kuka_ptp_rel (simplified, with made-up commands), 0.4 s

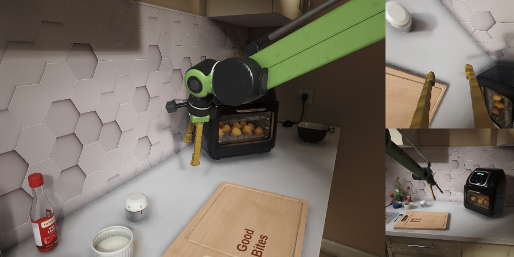R joints 7 20 117 -17 68 -49, 810 -156 154, 33 -31 -89, 64 -62 45, 80. Torso joints 216. Camera 428 483 444, 49 -82 -29, -86 -51 0

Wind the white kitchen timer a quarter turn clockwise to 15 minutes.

PTP_REL {A1 -4.35, A2 7.64, A3 -3.02, A4 7.17, A5 10.83, A6 3.17}
